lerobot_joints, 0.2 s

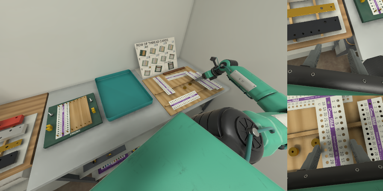R joints 115 124 -107 93 -93 62 -19, 315 -815 873, 55 -11 -83, -21 -98 -1, 67. L joints 62 101 -68 126 -81 45 -13, 467 432 933, 50 -35 -79, -57 -82 0, 60. Torso joints 554. Base. Head -39 46. Camera 113 -52 1345, 53 -44 -72, -63 -77 0
{"right_j1.pos": 115.4, "right_j2.pos": 123.6, "right_j3.pos": -107.3, "right_j4.pos": 92.9, "right_j5.pos": -92.6, "right_j6.pos": 62.5, "right_j7.pos": -19.1, "right_grip.pos": 61, "left_j1.pos": 62.0, "left_j2.pos": 101.0, "left_j3.pos": -68.4, "left_j4.pos": 125.7, "left_j5.pos": -81.3, "left_j6.pos": 44.9, "left_j7.pos": -12.8, "left_grip.pos": 55, "t1.pos": 553.7, "forward.pos": 0.0, "left.pos": 0.0, "turn_left.pos": 0.0, "pan.pos": -39.3, "tilt.pos": 46.4}

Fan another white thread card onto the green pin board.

{"right_j1.pos": 113.8, "right_j2.pos": 124.3, "right_j3.pos": -106.8, "right_j4.pos": 102.8, "right_j5.pos": -96.8, "right_j6.pos": 62.4, "right_j7.pos": -9.0, "right_grip.pos": 53, "left_j1.pos": 62.0, "left_j2.pos": 101.0, "left_j3.pos": -68.4, "left_j4.pos": 125.7, "left_j5.pos": -81.3, "left_j6.pos": 44.9, "left_j7.pos": -12.8, "left_grip.pos": 55, "t1.pos": 553.9, "forward.pos": 0.0, "left.pos": 0.2, "turn_left.pos": 0.0, "pan.pos": -39.3, "tilt.pos": 46.4}
